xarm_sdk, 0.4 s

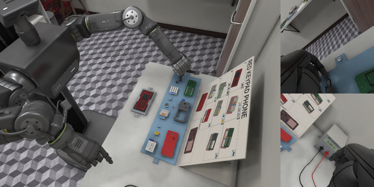R 475 -287 239, 0 0 -100, 100 0 0, 61, tips 13 -11 103, 13 89 104, 5 37 63, -9 34 56, -18 33 50. L 599 311 4, -1 0 -100, 21 -98 0, 12, tips 14 -22 90, 15 -57 91, 5 -37 62, -9 -34 55, -18 -33 50. Camera 702 -399 760, -28 55 -78, 93 37 -7
right.set_servo_cartesian([474.7, -286.8, 239.0, -179.8, -0.1, 90.0])
right.set_gripper_position(642)
right.move_thumb(12.7, -10.6, 103.2)
right.move_index(12.6, 88.8, 103.8)
right.move_middle(5.0, 36.9, 62.7)
right.move_ring(-8.6, 33.7, 56.0)
right.move_little(-17.7, 32.7, 50.0)
left.set_servo_cartesian([598.9, 310.7, 3.9, 180.0, 0.4, 11.9])
left.set_gripper_position(129)
left.move_thumb(14.3, -22.1, 90.1)
left.move_index(14.7, -57.2, 91.2)
left.move_middle(4.8, -36.6, 62.3)
left.move_ring(-8.5, -33.7, 55.1)
left.move_little(-18.2, -33.1, 49.7)

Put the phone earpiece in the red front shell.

right.set_servo_cartesian([474.4, -286.8, 239.1, -179.8, 0.0, 90.0])
right.set_gripper_position(644)
right.move_thumb(12.5, -10.3, 103.3)
right.move_index(12.5, 89.0, 104.2)
right.move_middle(5.0, 36.4, 63.1)
right.move_ring(-8.5, 33.8, 55.6)
right.move_little(-17.4, 32.7, 49.8)
left.set_servo_cartesian([599.1, 310.5, 2.0, 180.2, 0.3, 11.8])
left.set_gripper_position(68)
left.move_thumb(14.3, -27.1, 90.1)
left.move_index(14.7, -53.1, 91.1)
left.move_middle(4.9, -36.4, 63.1)
left.move_ring(-8.6, -33.8, 54.9)
left.move_little(-17.9, -33.0, 50.4)
